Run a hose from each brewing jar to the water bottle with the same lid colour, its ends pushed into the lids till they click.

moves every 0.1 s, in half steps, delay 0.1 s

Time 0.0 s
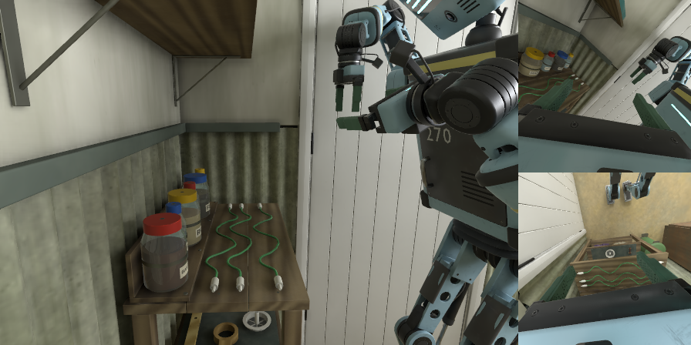C512 R569502493501600500513500401110e616421547 L549499396468507595585457531110e620548326

hold
B501502500
B505506500
B510512500
B515518500
B519523500
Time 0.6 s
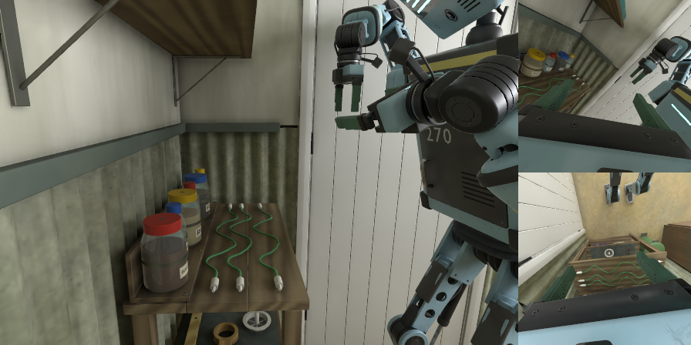C512 R565502486501600500513500401110e613421541 L545499390468507595585457531110e616548320

B522527500
B525530500
B527533500
B528535500
B529535500
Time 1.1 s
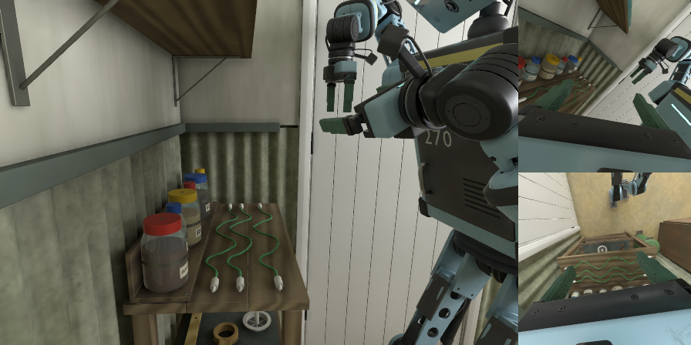C512 R553502467501600500513500401110e602421523 L533499370468507595585457531110e605548302

B529534501
B527533501
B525531500
B522527500
B519523500
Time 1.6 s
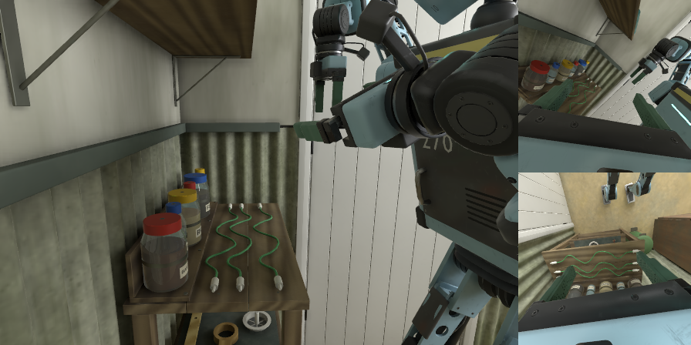C512 R542502449501600501514500401110e590421503 L523499353468507595585457531110e593548282

B516519500
B511513500
B506507500
hold
hold
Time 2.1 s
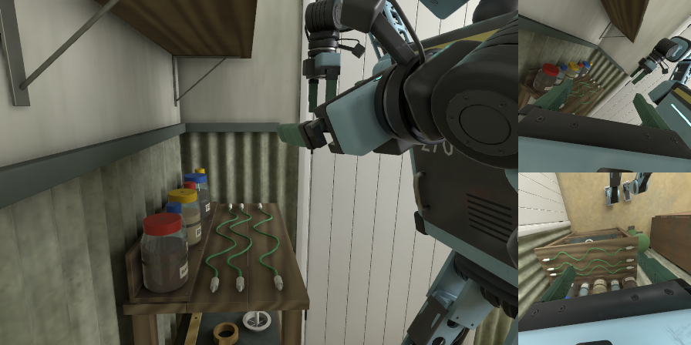C512 R538502442501600501514500401110e585421496 L518499346468507595585457531110e589548275

hold
hold
hold
hold
hold
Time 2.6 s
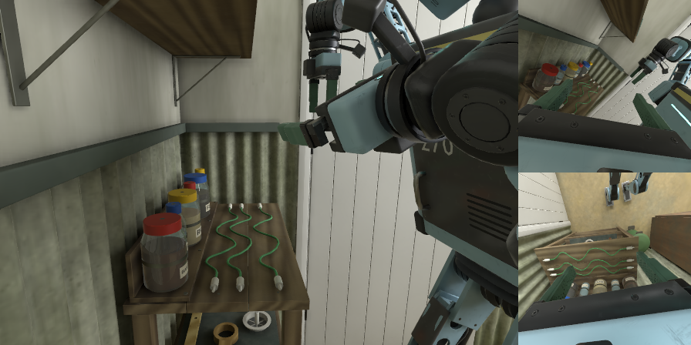C512 R538502443501600500514500401110e585421497 L518499346468507595585457531110e589548276

hold
R494502517493510503460e502522534
R487506536485520502460e507546571
R481518557473532502460e522570597
R477530566463540503460e535590605
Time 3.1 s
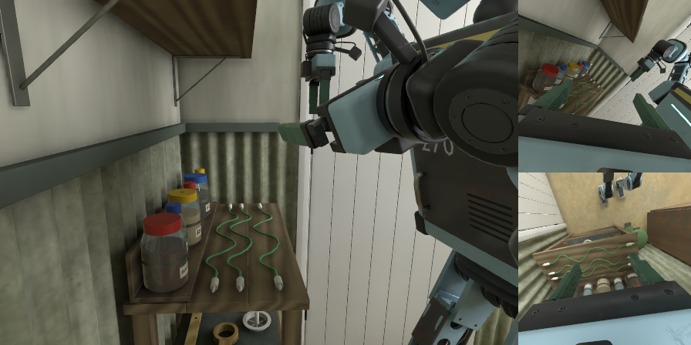C512 R536504450499599489499489401073e588430510 L518499346468507595585457531110e589548276

R478544554456538498465e532606603
R479558534450532492500e521614587
R474570512449524487500
R469576497450520485500
R461580490453518485500
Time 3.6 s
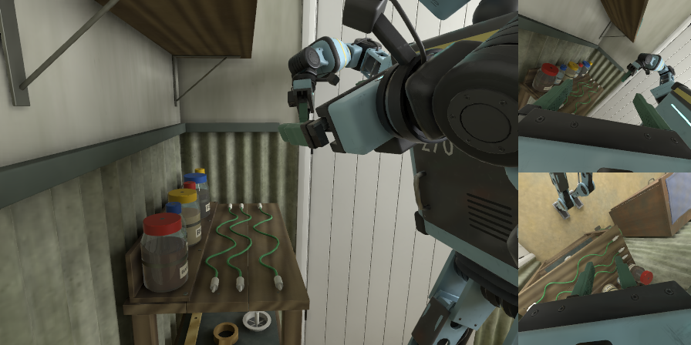C512 R529521457498584446470448420038e591460532 L518499346468507595585457532110e589548276

R458586488456518484500
R458588488463518484500
R456588487470520484500
R456588484475524480500
R455588481480528476500
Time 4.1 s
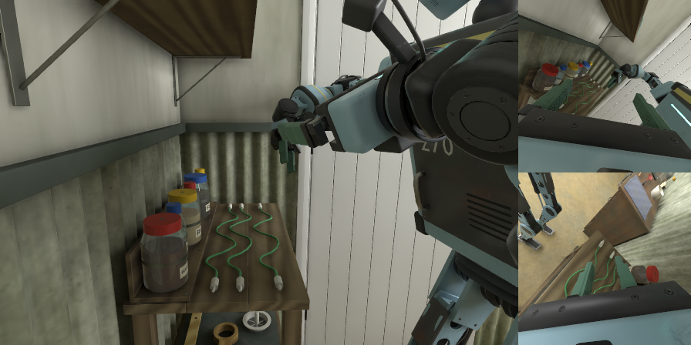C512 R517548452497560420444433451038e582491537 L518499346468507595585457532110e589548276

R450580474488530471500
R446574461492530467500
R440562448498528466500
R435550438504526464500
R431542433508526465500
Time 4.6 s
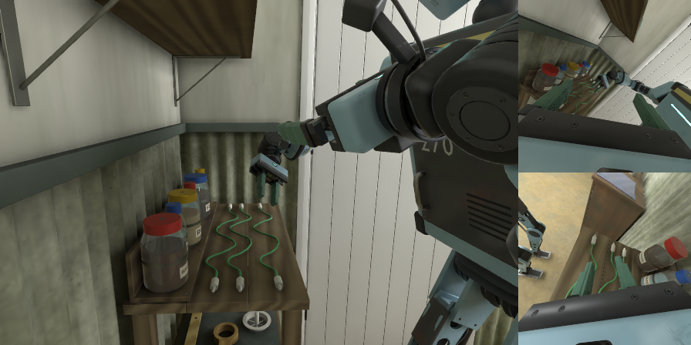C512 R502564441495559419418452470038e570523527 L519499346468507595585457532110e589548276

R432538436511524467500
R432536436513524468500
R433536434516524470500
R437536435518524471500
R442536438520522472500
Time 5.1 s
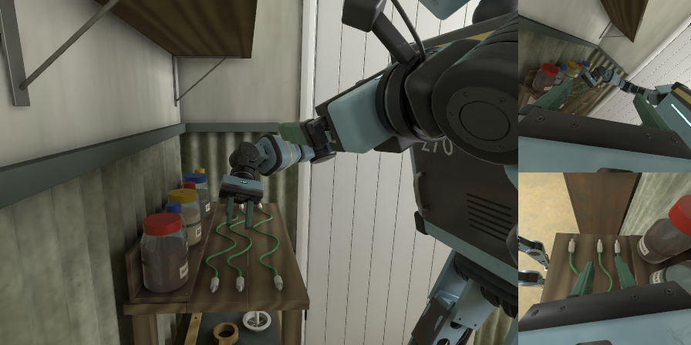C512 R482576421498572431402485487038e549534506 L518499346468507595585457532110e589548276

R450534445522520476500
R461528454522518481500
R474518467516514486500
R482510479510508492500
R491504492506504499500
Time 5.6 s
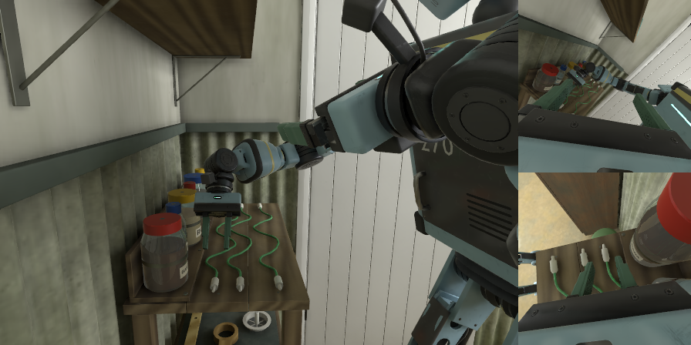C512 R474581412502581442400500497038e536534489 L518499346468507595585457532110e589548276

hold
R500500500
hold
hold
hold
R502516494
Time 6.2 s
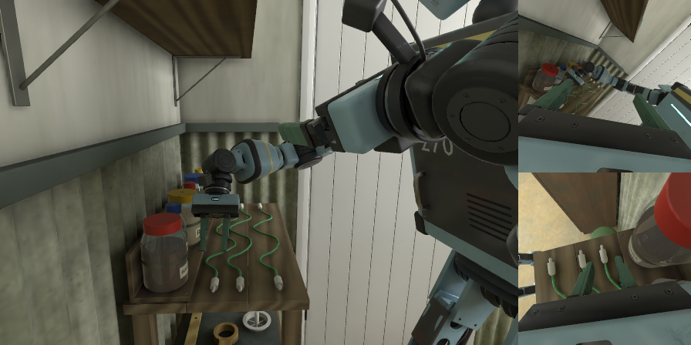C512 R474581411501582443400499498038e536534489 L518499346468507595585457532110e589548276

R504534486498498499500
R507556478
R507564474501498498500
R505556477e499514471
R501536484e498506480
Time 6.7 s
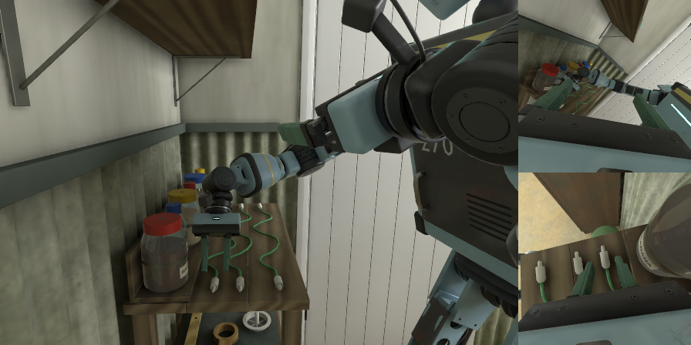C512 R475595405503582443400501496038e536539482 L518499346468507595585457532110e589548276

R499522490e500506488
R503516492
hold
hold
R499500502500500500462
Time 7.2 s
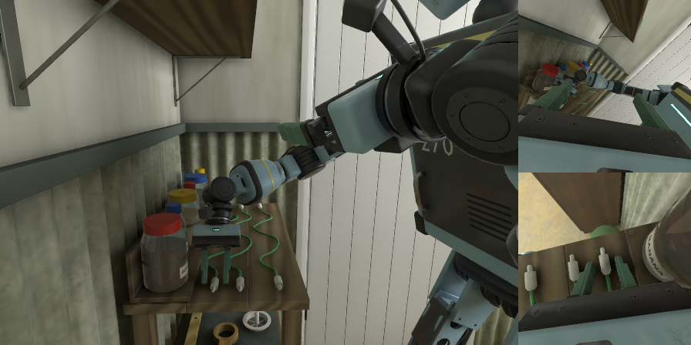C512 R475598404502582443400500496036e536540480 L518499346468507595585457531110e589548276

hold
R500500500
hold
hold
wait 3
R500482500
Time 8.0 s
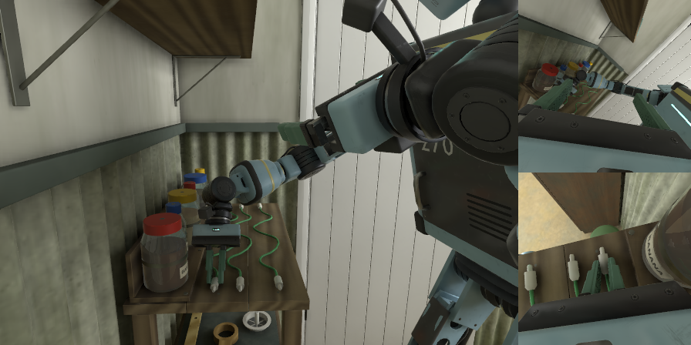C512 R475598404503582443400501496014e536540480 L518499346468507595585457532110e589548276

R500462500501498503500
R500440500512486515500
R503422499525474525500
R501408503532468532500
R498408506537464535500
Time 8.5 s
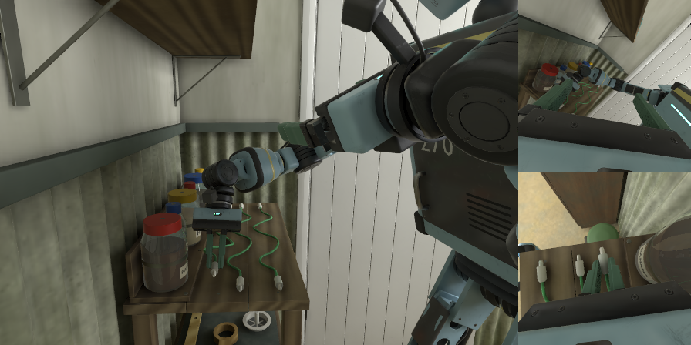C512 R475580404496590456403486479014e532531484 L518499346468507595585457531110e589548276

R493408519538462538500e470434510
R489410533538462538500e476432516
R484414549537462540500e485438524
R478424562538462541500e494444532
R471438572539462539500
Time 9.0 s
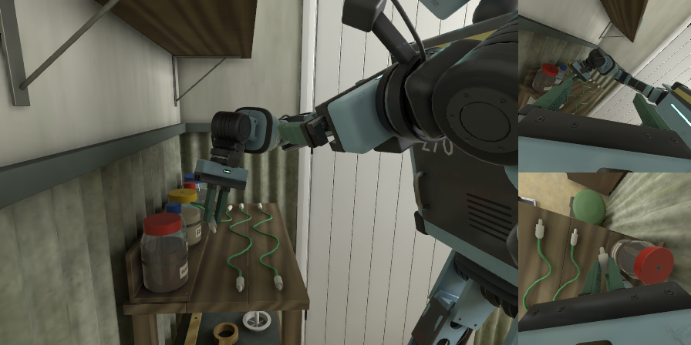C512 R472559413475595481424469443014e527514490 L518499346468507595585457531110e589548276

R466448580539462539500
R463458585538462541500
R459464588538462541500
R453472586538462541500e533476556
R449478584538462541500e538480557
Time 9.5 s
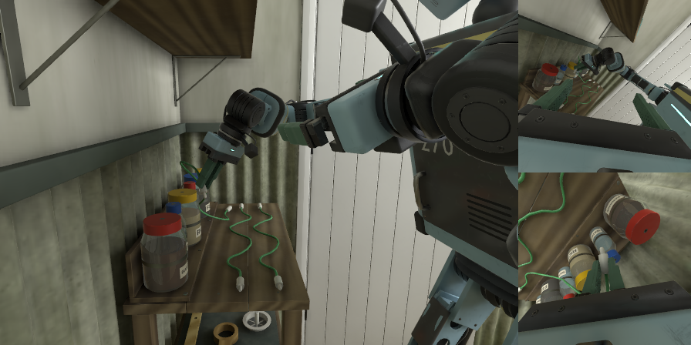C512 R462546436444583500463475411014e533506504 L518499346468507595585457531110e589548276

R447484577536464537500e537488550
R450494565531468534500e534496540
R455498552525474528500
R466502540520480520500
R476500527511490512500
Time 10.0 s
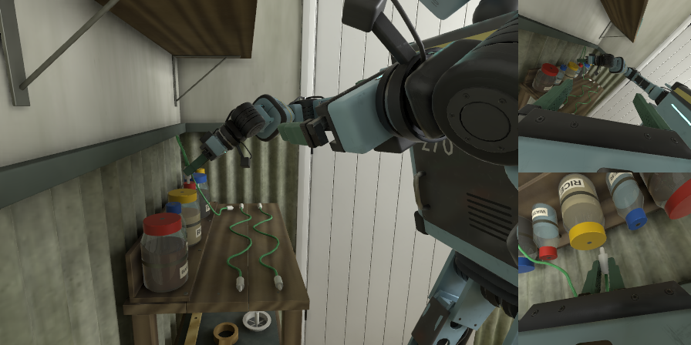C512 R449544454422562501497497400014e542505514 L518499346468507595585457532110e589548276

R484502518
R493500507501500503500
hold
R500500500
hold
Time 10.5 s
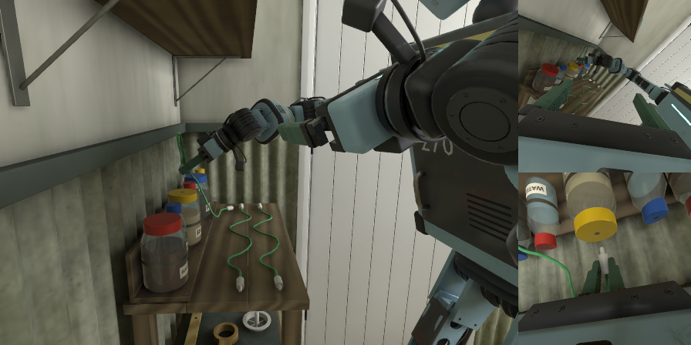C512 R446544457419559501499500400014e542505514 L518499346468507595585457532110e589548276

hold
hold
hold
hold
hold
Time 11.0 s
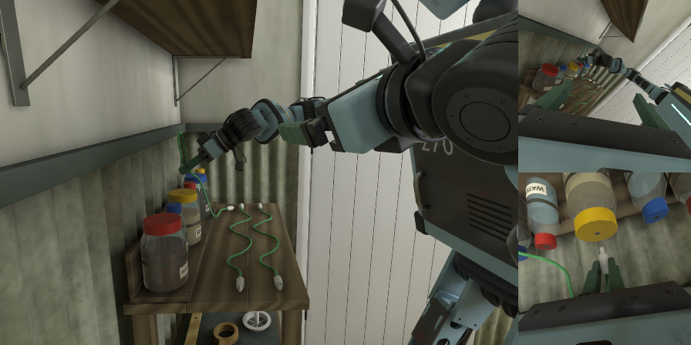C512 R446544457419559501499500400014e542505514 L518499346468507595585457532110e589548276

R500510500
R499518502
R498524503
R498526503
R499524502
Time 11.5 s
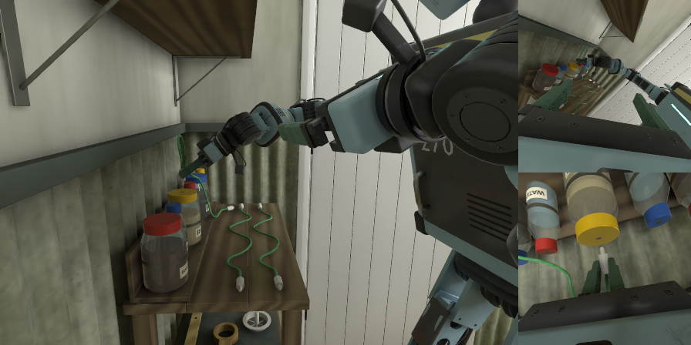C512 R445548458419559501499500400014e542507514 L518499346468507595585457532110e589548276

R497520501
R497514501
R497514501
R498514499
R500514500
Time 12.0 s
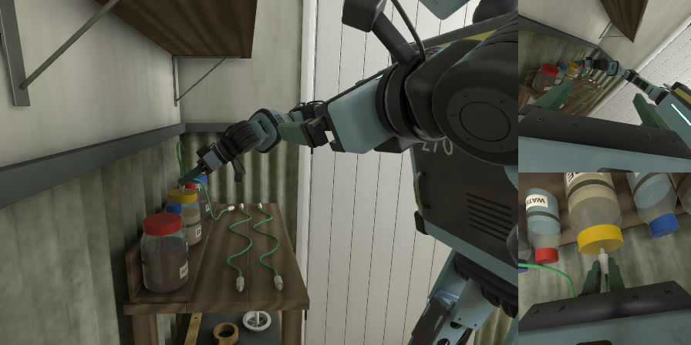C512 R445552458419558501499500400014e542509513 L519499346468507595585457532110e589548276

R500516500
R500514500
hold
hold
R500516500
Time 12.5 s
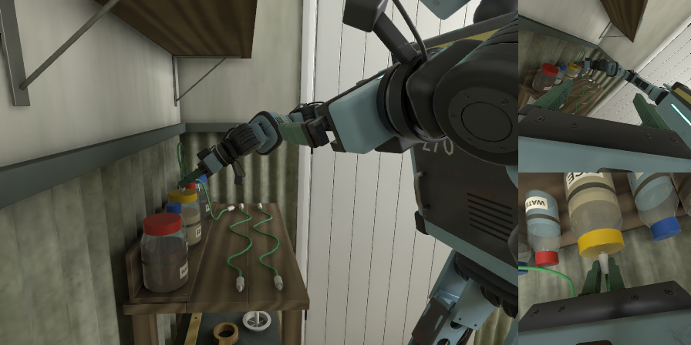C512 R445553458418558501499500400014e542510513 L519499346468507595585457532110e589548276

R500524500499500494500
R500534500500500493500
R500544500501500491500
R500544500499500490500
R502546501e494504494
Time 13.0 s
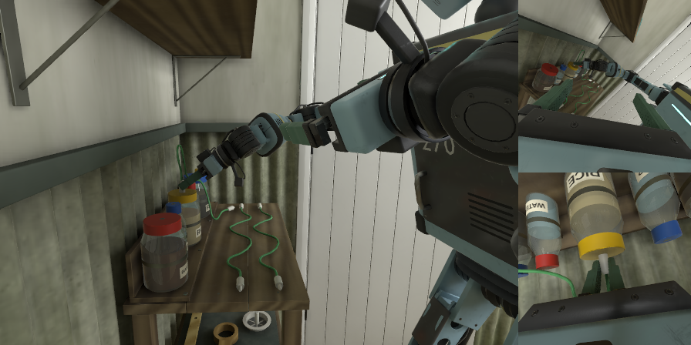C512 R445555458419558501499500400014e542511513 L519499346468507595585457531110e589548276

R502548501
R502548501500500488500
hold
hold
R502542501
R500534500499500490500
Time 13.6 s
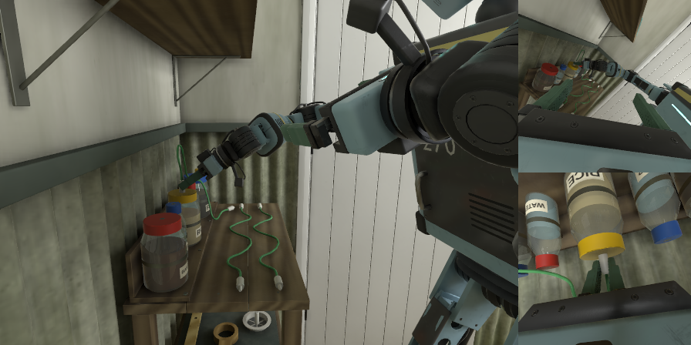C512 R445555458418558501499501400014e542510513 L519499346468507595585457531110e589548276

R500522500500500493500
R500510500499500494500
R498502499499500497500
R498496499
R498494499
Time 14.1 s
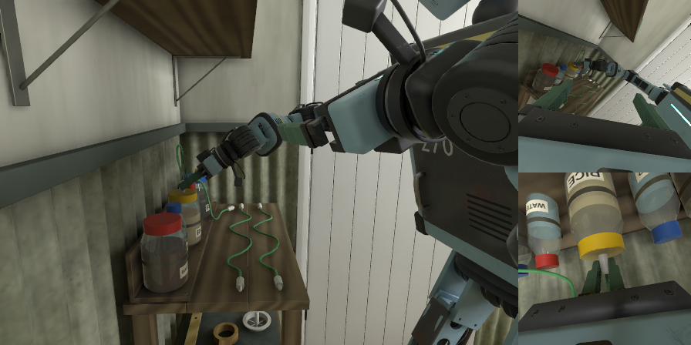C512 R445555458419559501499501400014e542510513 L518499346468507595585457532110e589548275

hold
hold
hold
R500496500498500503524
hold
R501496498
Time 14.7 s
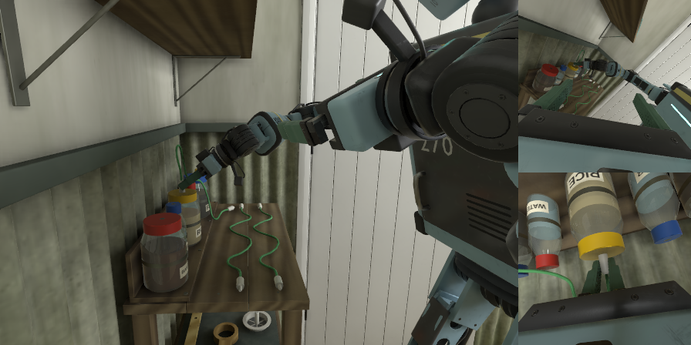C512 R444553458419558501499500400029e542509513 L519499346468507595585458532110e589548276

R507506500501500498500
R516496501
R532484501502498497500
R559476500510490488500
R579474502519480477500
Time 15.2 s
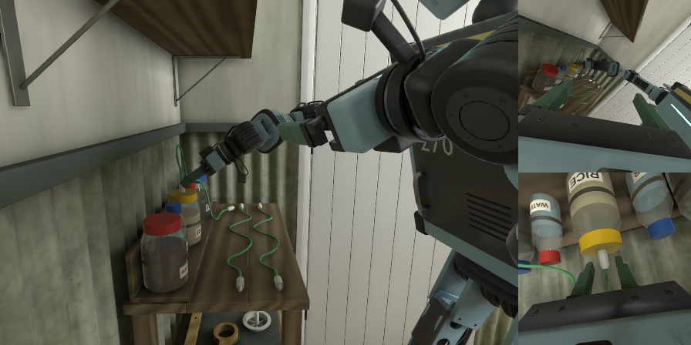C512 R450551458420560501500501400038e545507517 L518499346468507595585457531110e589548276

R581486525527472465500
R575504554531466458500e539456536
R553514581534464457500e536462532
R534516597534466457500e527472521
R523518606535466456500
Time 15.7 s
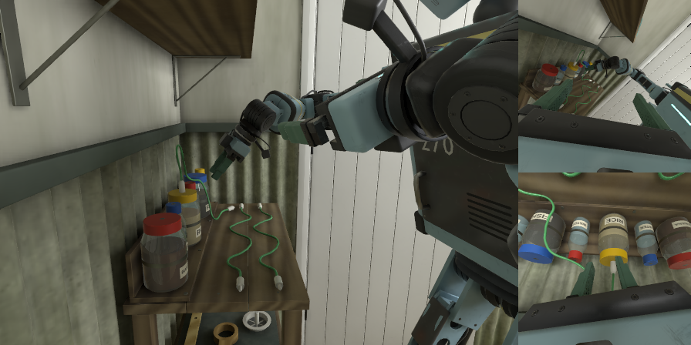C512 R469550474449586502536524410038e554497525 L519499346468507595585457531110e589548276

R516512607534466457500
R513520607535466456500
R508522607535466456500
R502532603534466457500
R496542599534466457500
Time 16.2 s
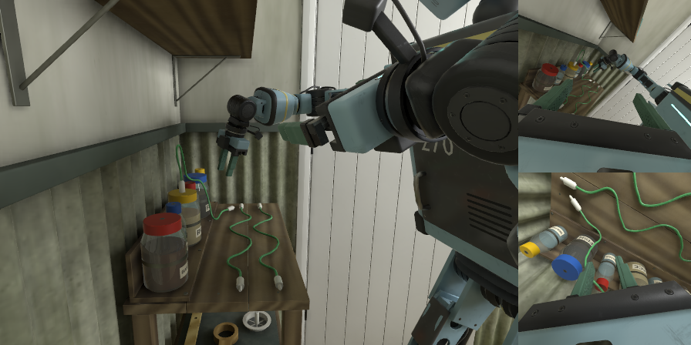C512 R472554500481597517569526432038e552496523 L519499346468507595585457532110e589548276

R491550586532466461500e452506463
R483554572531470465500
R481548552527476472500
R483542534521480478500
R486530522513488487500
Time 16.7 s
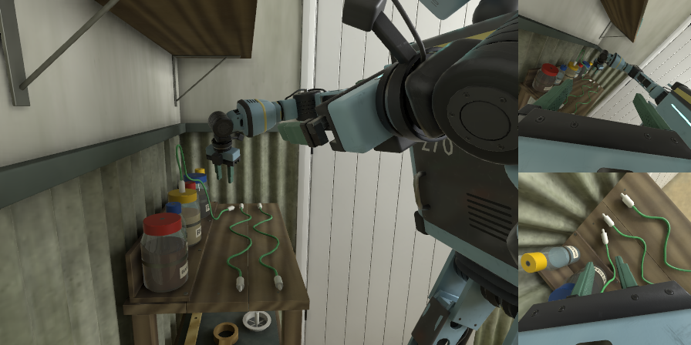C512 R469567520506591541591511461038e539499512 L518499346468507595585457532110e589548276

R490520515
R496510507
R499504502
R500500500500498500500
hold
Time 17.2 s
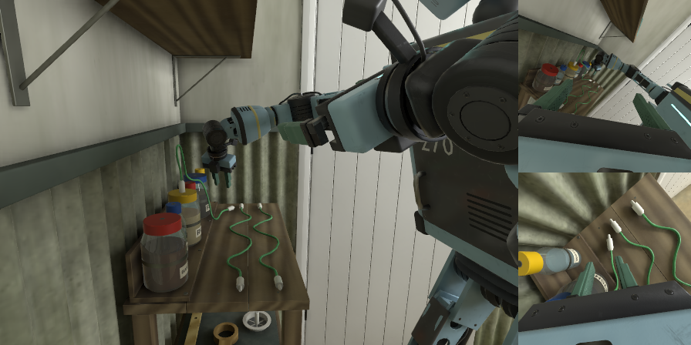C512 R468570522507590543592510463038e538501510 L518499346468507595585457532110e589548276

hold
R503516507506496499500
R509534513511490497500
R516554520514482497500
R519566526518478497500
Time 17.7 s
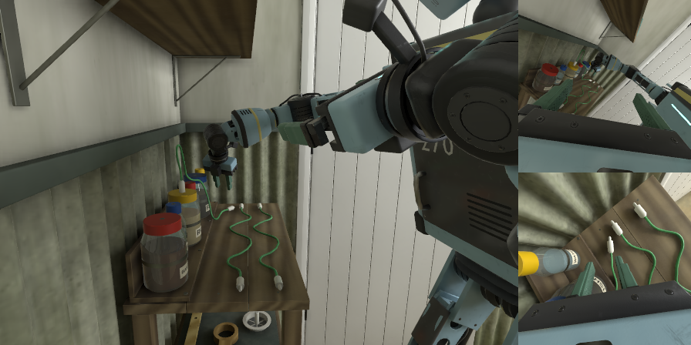C512 R469576524505587549595512471038e539503511 L518499346468507595585457531110e589548276

R524584534519480493500
R535614538517482485500
R492504505501500498500 L493500507
hold
hold
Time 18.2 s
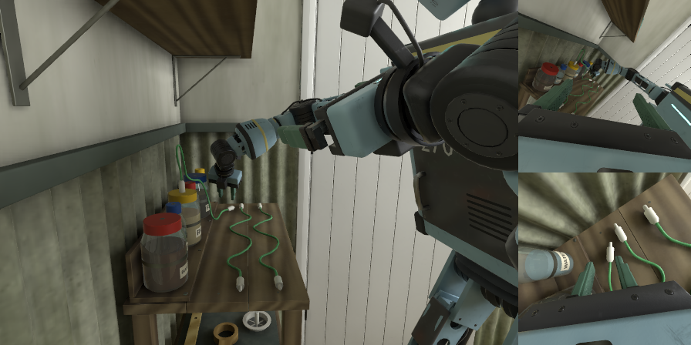C512 R468579527498585552596517476038e541504513 L518499347468507595585457531110e589548276

hold
hold
R501502498
R509502496499498497500
R520506494
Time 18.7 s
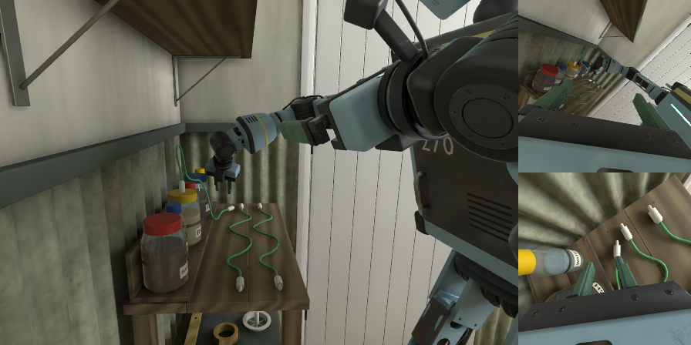C512 R468577526496585552596518477038e541503514 L519499346468507595585457532110e589548276

R526510493499496497500
R524512492498492496500
R521514489498492496500
R515512491499494497500
R511510493
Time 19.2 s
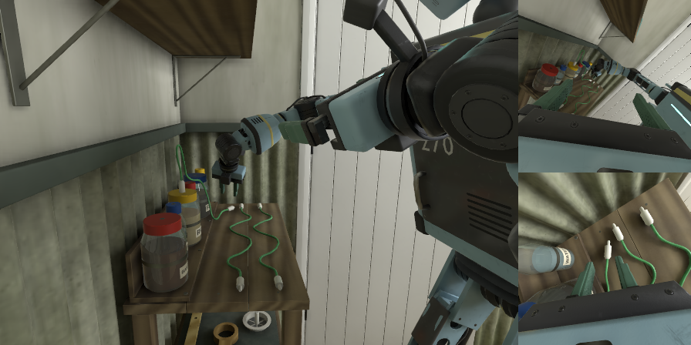C512 R474580524496586551597515483038e545504517 L519499346468507595585457532110e589548276

hold
hold
hold
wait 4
R498500499
hold
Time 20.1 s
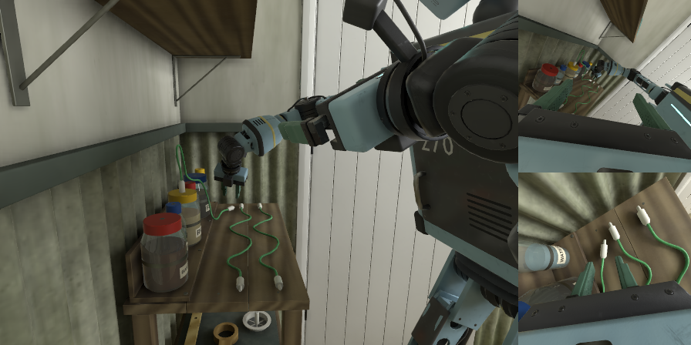C512 R474580523496586551597515483038e545504517 L519499346468507595585457532110e589548276

hold
hold
R498514511
R496532521
R496550533503498499500
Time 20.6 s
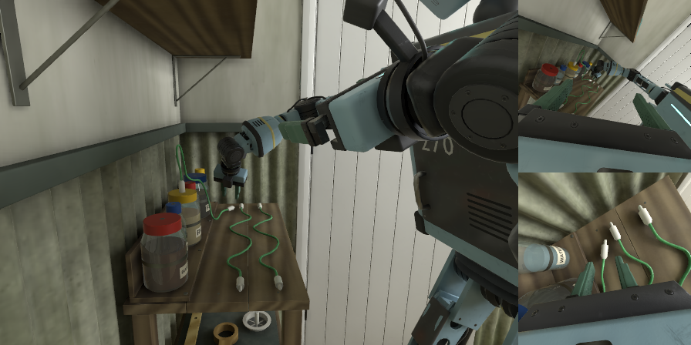C512 R474585526496586551597515483038e545505517 L519499346468507595585457532110e589548276

R494560539
R494552532
R496534521
R498520511e495504490
R501514506
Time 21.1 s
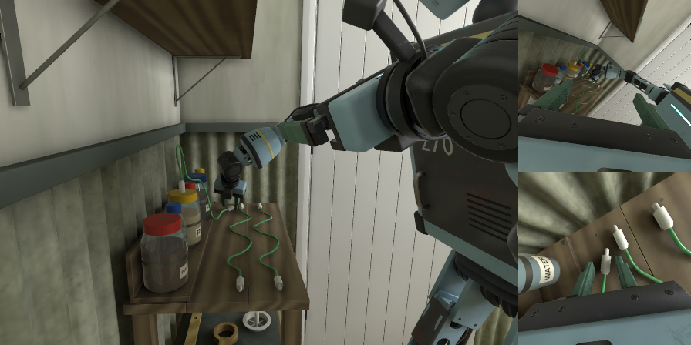C512 R473595532496585552598515484038e543511513 L519499346468507595585457532110e589548276

hold
R502504501
hold
R500500500500500500462
R500500500
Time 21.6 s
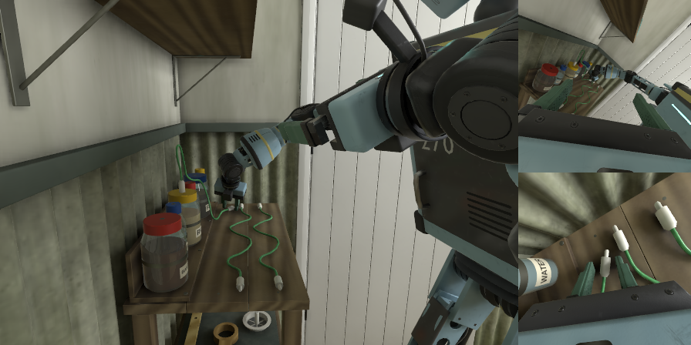C512 R473596533496585552598515484028e542511513 L519499346468507595585457531110e589548276

hold
hold
hold
hold
hold
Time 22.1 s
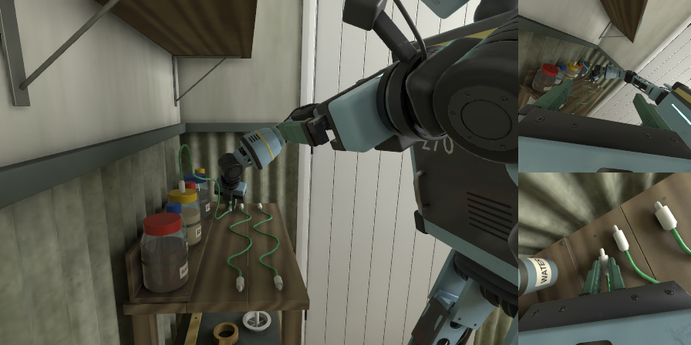C512 R473596533496585552598515484014e542511513 L519499346468507595585457532110e589548276

hold
hold
hold
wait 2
R500482500499502502500
R500462500496506507500
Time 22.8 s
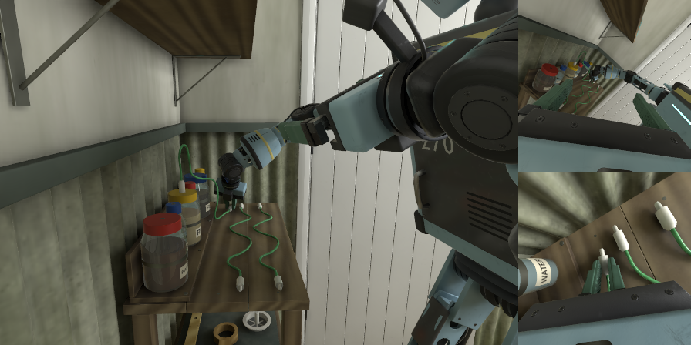C512 R473595533496585552597515483014e543510513 L519499346468507595585457532110e589548276

R500442500486520522500
R503430499475534539500 L500500500
R503420502468542546500
R502416501466544550500
R498416499466544550500
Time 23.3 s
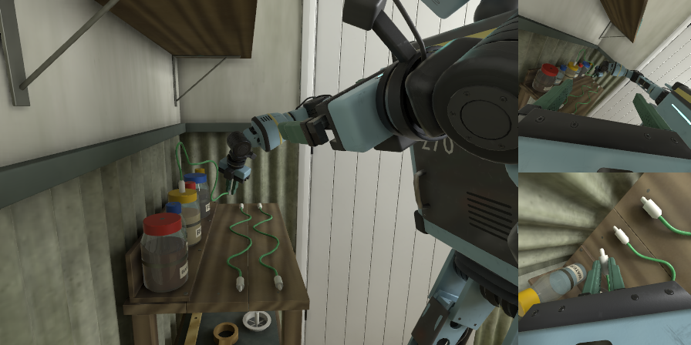C512 R473573533475590535573541445014e558501527 L519499346468507595585457531110e589548276

R496416500466544550500
R489418503466544550500
R483418504467544552500
R477422507468544551500
R469426509466544550500
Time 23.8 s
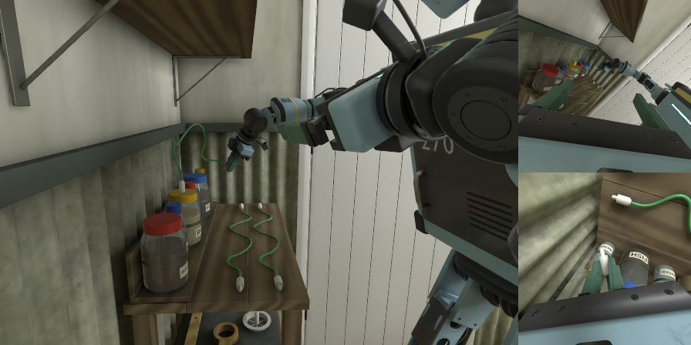C512 R470553534448581526526544414014e574495534 L519499346468507595585457531110e589548276

R456434510466544550500
R445442513465544551500
R435456513465544551500
R430472513468544546500
R435488506474538541500e457512482
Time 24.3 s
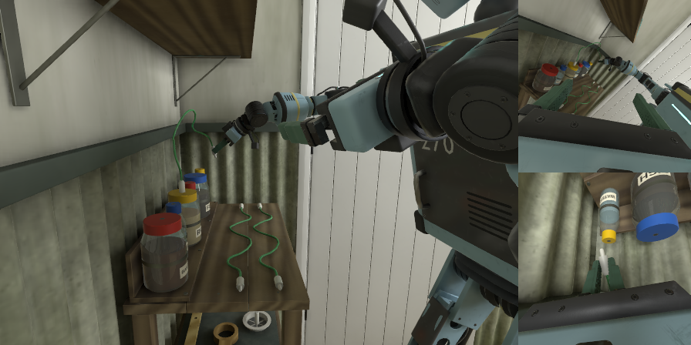C512 R452539537425557532468511406014e571496533 L519499346468507595585457532110e589548276

R445498505479530534500
R462500504487516520500
R477504502494508510500
R487502501
hold
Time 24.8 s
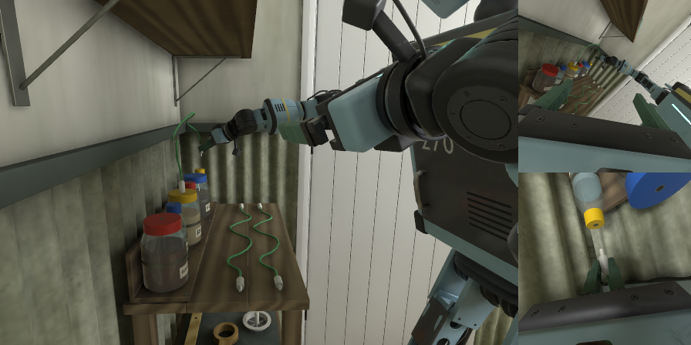C512 R444540538421549537457498410014e563498530 L519499346468507595585457532110e589548276

hold
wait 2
R499510502
R498520503
R498532503498500499500
R497538505
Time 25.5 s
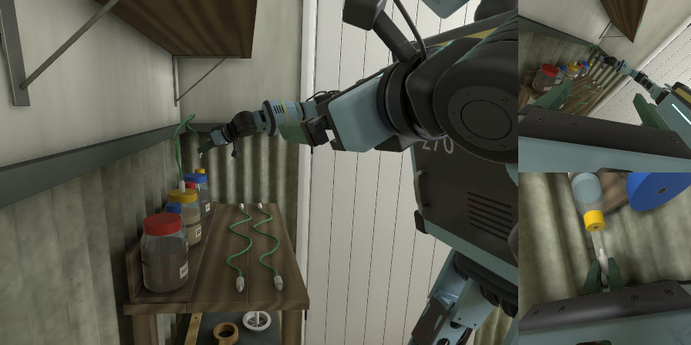C512 R444542539421549537457498410014e563499530 L518499346468507595585457532110e589548276

R496536502
R496532502
R499524502501500498500
R500518500
R497516501
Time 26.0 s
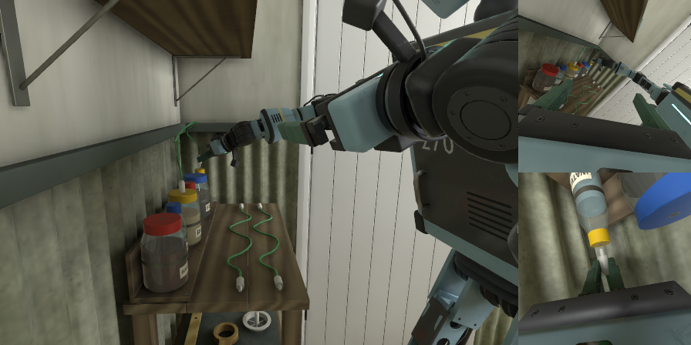C512 R444551539422550537457499410014e561502528 L518499346468507595585457532110e589548276

R497514501
R497512501
R499514502
R499516502
R500516500
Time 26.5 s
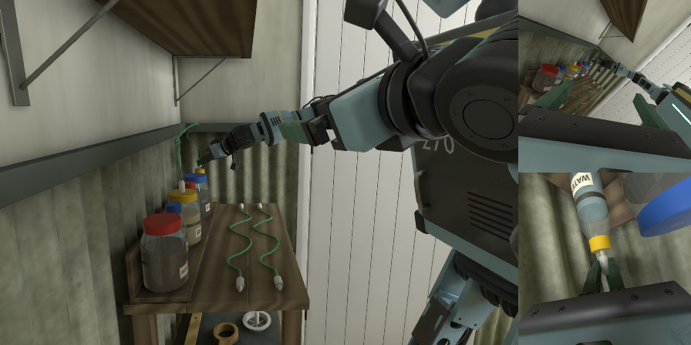C512 R443553539421549537457498410014e560503528 L519499346468507595585457531110e590548276

R500516500
hold
hold
R499516502498500496500
R499524502
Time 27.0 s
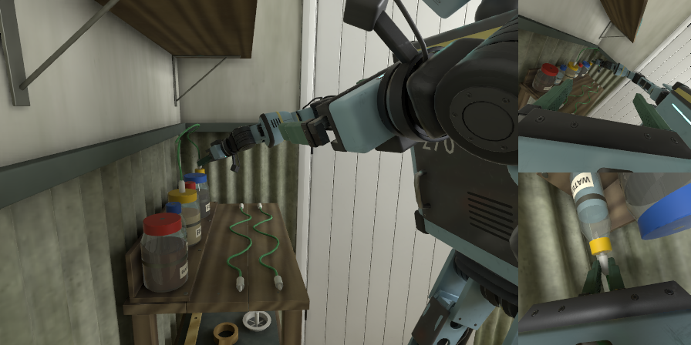C512 R443554539421549537457498410014e560503528 L519499346468507595585457531110e590548276

R500534500497500493500
R500544500496500491500
R500550500
R500552500496500488500
R500546500
